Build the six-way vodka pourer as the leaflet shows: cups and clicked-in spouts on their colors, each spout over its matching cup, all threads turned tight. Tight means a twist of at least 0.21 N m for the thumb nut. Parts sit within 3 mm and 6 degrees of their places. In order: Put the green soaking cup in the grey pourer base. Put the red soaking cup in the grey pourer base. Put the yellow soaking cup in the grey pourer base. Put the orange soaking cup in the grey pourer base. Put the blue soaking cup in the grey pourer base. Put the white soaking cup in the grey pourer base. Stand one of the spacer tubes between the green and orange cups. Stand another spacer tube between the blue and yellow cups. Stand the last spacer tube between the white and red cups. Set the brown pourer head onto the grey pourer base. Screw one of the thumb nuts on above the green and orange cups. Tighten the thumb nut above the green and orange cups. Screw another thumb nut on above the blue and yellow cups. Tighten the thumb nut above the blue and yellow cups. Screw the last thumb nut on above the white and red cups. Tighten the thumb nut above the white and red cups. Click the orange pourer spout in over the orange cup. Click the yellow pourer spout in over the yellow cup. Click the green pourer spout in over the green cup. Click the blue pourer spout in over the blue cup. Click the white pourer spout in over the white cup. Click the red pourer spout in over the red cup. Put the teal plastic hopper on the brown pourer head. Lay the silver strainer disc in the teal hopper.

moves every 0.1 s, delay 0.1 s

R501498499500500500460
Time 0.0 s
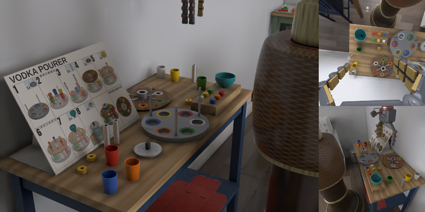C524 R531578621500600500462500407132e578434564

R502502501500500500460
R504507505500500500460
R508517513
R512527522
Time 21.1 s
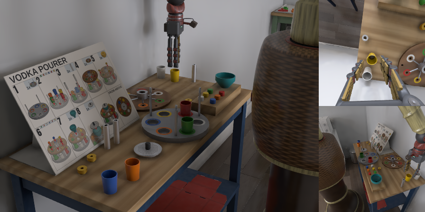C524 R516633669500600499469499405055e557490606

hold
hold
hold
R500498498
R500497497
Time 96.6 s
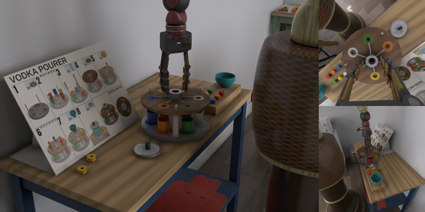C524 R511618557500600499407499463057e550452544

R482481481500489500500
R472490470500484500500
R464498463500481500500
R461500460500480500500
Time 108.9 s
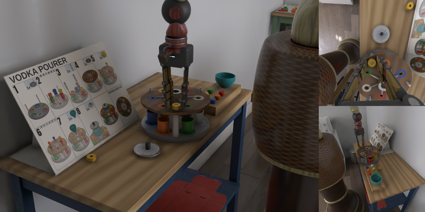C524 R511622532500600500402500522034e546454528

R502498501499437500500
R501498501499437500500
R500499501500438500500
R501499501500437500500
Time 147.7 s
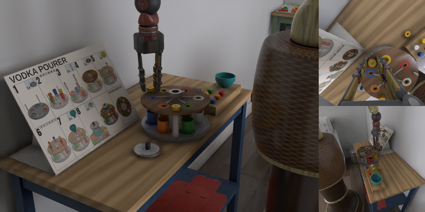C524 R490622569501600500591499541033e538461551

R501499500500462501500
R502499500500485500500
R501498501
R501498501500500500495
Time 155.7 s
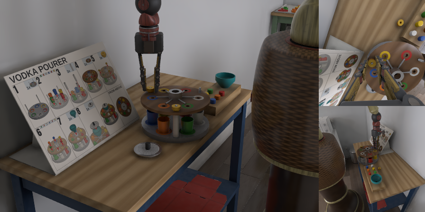C524 R490623570500600500597500477025e539462550

R502498499500563500500
R502498499500564500500
R502498499500564500500
R502498499499563500500
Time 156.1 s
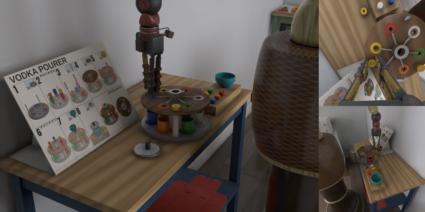C524 R491623569500600500543500410025e539462550

R501498500499563500500
R501498500500564500500
R501498500500563500500
R501498500500563500500
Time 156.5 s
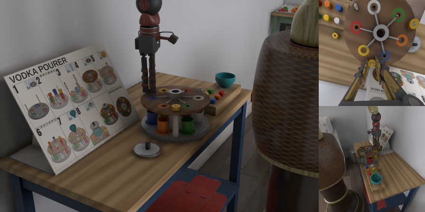C524 R491623569500600500466500406025e539462551

R502498500500563500500
R502498500500563500500
R502498500500563500500
R502498500501563500500
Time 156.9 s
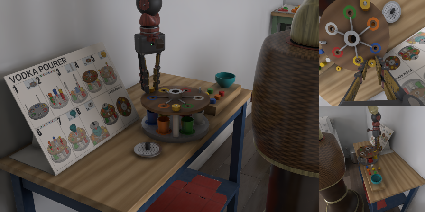C524 R491623569500600500402500478025e539462551

R502498500501563500500
R502498500500562500500
R502498500500562500500
R503498500500563500500
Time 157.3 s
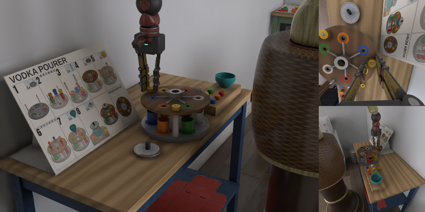C524 R490623569499600500415500553025e539461550

R503498500500563500510
R503498500500563500508
R503498500500559499500
R503498500500539499500
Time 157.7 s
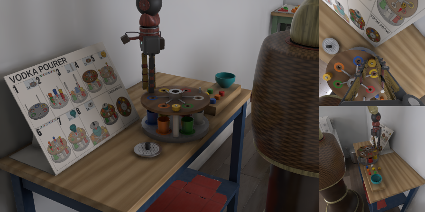C524 R490623569499600500488500599025e539461550

R503498500500513499500
R502498500500479500500
R501499500500453500500
R501499500500439500500
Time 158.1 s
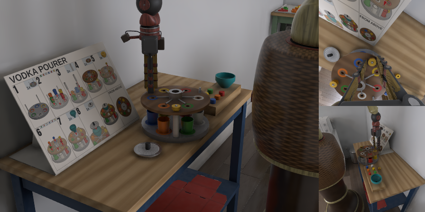C524 R491623569500600500480500598033e539462550

R501499501500437500500
R501498501499437501500
R502498501499437500500
R502498501500437500500
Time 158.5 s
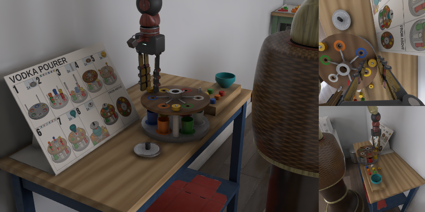C524 R491623569500600500416500555033e539462550

R501499501500437500500
R501499501499437500500
R501499501499437500500
R501498501499437501500
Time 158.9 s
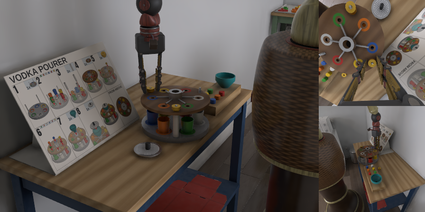C524 R491623569500600500409500458033e539462551

R502498501500437501500
R502498501500437500500
R501499500500437500500
R500499500500437500500
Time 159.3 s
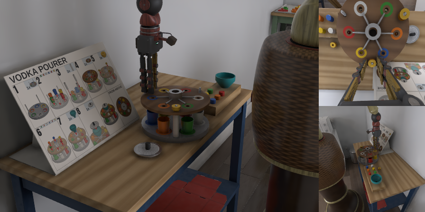C524 R491623569500600500476500403033e539462551

R501499500500438500500
R502498500499438500500
R502498500499437500500
R501498501500437500500
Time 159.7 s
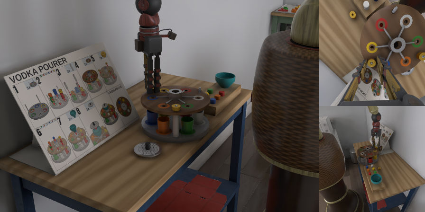C524 R491623569501600499551499414033e539462551

R501498501500437501500
R501498500500437501500
R501499500500437500500
R501499500500437500500
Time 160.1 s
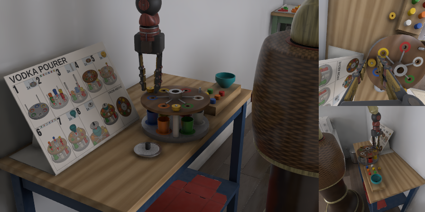C524 R490623569500600500599500486033e539462551

R501499500499437500489
R502498500499437500500
R502498500500441500500
R502498500500462500500
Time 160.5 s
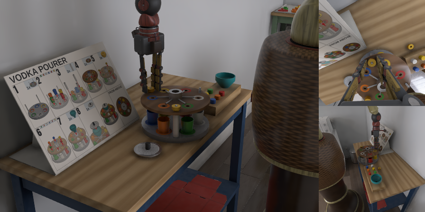C524 R490623569501600500566499576032e539462550

R502498500500485500500
hold
hold
R501498501500500500495
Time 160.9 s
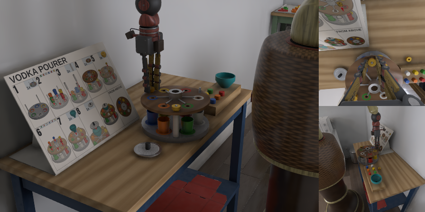C524 R490623569501600501555499584026e539462550

hold
hold
hold
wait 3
R500498502500525501500
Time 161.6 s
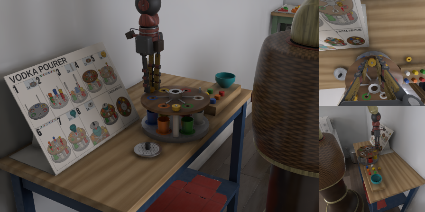C524 R490623569501600501555499584026e539462550

R500499502500550501500
R501499502500562500500
R501498502501563500500
R501498502501564500500
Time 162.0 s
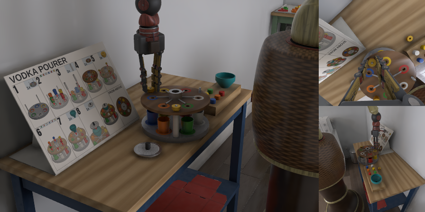C524 R490623569500600500595500532025e539462551

R501498502501564500500
R502498501500564500500
R502498501500563500500
R502498501500563500500
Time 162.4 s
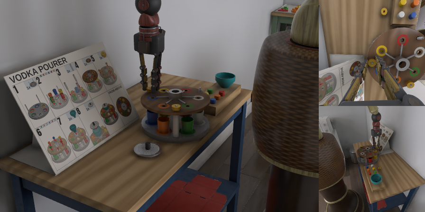C524 R490623569500600500578500437025e539462551

R502498501500563500500
R502498501500563499500
R502498501500563499500
R502498501500563500500
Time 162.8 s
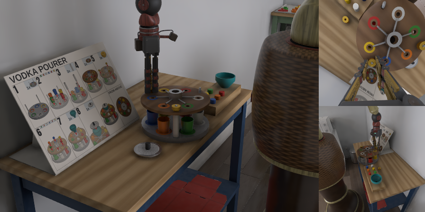C524 R490623570500600499499499400025e539462551

R502498500501563500500
R502498500501563500500
R502498500500563500500
R502499500500563500500
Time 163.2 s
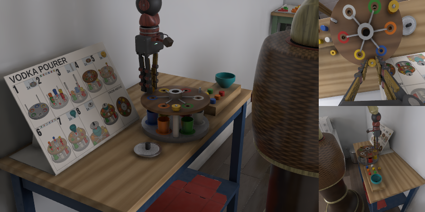C524 R490623570500600500429500430025e539462551

R501499500500563500500
R501499500500563500500
R501499500500562500500
R501499500501562500500
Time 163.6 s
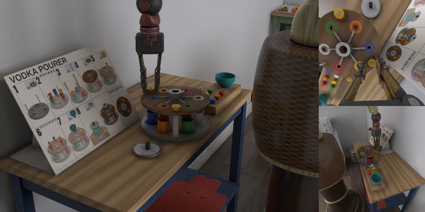C524 R491623569500600500403500522025e539462551

R501499500501563500500
R501499500500563500500
R501499500500563500510
R501499501500563500508
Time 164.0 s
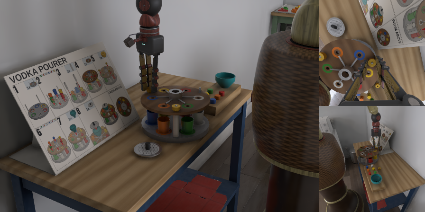C524 R491623569500600500456500590025e539462551

R501499501500559500500
R501499501501539500500
R501499501501513500500
R501498501500480500500
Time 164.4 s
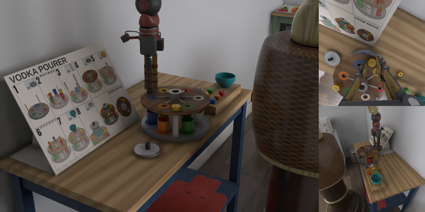C524 R490623569500600501511499599029e539462551

R502498500499454501500
R502498500499441501500
R502498500500439500500
R501498501500439500500
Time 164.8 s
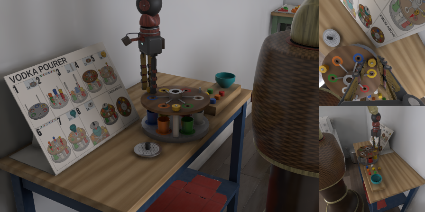C524 R491623569500600500450500587033e539462551

R501499501500439500500
R502499501499439500500
R502498501499439500500
R501498501499439500500
